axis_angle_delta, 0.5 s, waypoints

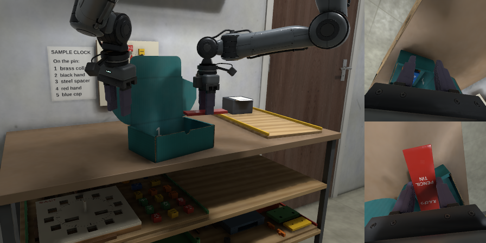R 300 -73 121, 0 0 -100, -99 17 0, 44. L 226 259 166, 23 -10 -97, 88 45 16, 40. Base. Camera -531 490 314, 85 -48 -23, -49 -87 1

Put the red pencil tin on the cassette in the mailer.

right position: -0.4 13.1 -0.3; rotation: 0.00 0.00 1.00 20.5; gripper: 3.8
left position: 0.0 0.0 0.0
base: 0.0 0.0 0.0
